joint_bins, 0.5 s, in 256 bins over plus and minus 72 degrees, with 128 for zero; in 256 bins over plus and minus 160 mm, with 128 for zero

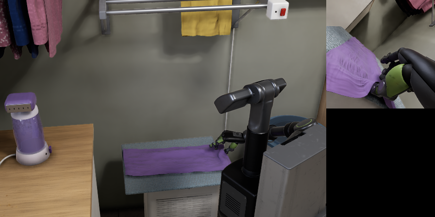R joints 141 80 5 83 15 -54 -118, 485 -303 55, 37 44 -81, 52 63 58, 37, tips 16 27 113, 25 98 110, 7 61 115, -13 46 64, -26 44 58. Torso joints 465. Camera -578 814 1149, 70 -52 -50, -60 -80 -1

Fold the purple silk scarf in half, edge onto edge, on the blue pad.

127 126 128 127 128 126 129 79 128 133 128 128 128 128 128 122 127 128 128 128 128 128 128 128
